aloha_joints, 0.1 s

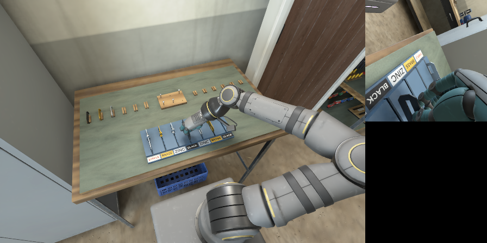R joints 105 59 95 131 -21 50 -96, 367 -12 70, 31 7 -95, -4 100 6, 0, tips 13 35 105, 20 46 105, 5 44 106. Torso joints 507. Base. Camera 10 134 623, 58 -20 -79, -32 -95 0
[1.833, 1.036, 1.665, 2.283, -0.358, 0.868, -1.671, 0.00, 0.013, 0.035, 0.105, 0.020, 0.046, 0.105, 0.005, 0.044, 0.106, 0.507, 0.000, 0.000, 0.000]

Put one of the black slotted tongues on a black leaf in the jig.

[1.811, 1.052, 1.648, 2.278, -0.393, 0.881, -1.727, 0.00, 0.013, 0.047, 0.100, 0.019, 0.041, 0.103, 0.005, 0.037, 0.102, 0.507, 0.000, 0.000, 0.000]
